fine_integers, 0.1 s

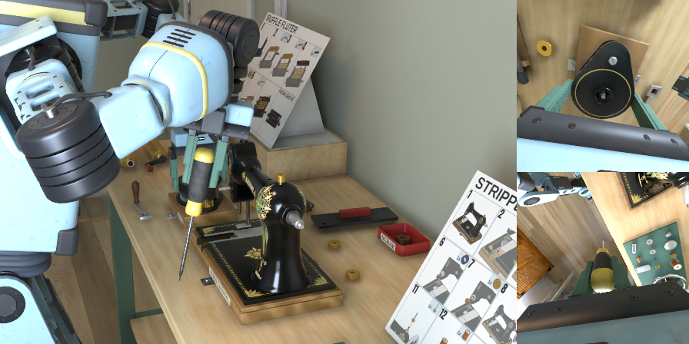R 216 -419 287, -22 -1 -97, 94 -26 -22, 29. L 345 103 72, 0 1 -100, -100 -2 0, 100. Base. Camera -46 -1455 696, 30 89 -35, 95 -32 0
21611,-41879,28710,-23783,-18218,2752,2903,34482,10318,7244,-22385,21918,79,9953,0,0,0

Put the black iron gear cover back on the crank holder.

21608,-41859,28726,-23780,-18213,2765,0,34482,10319,7044,-22396,21918,75,8958,-1,13,2
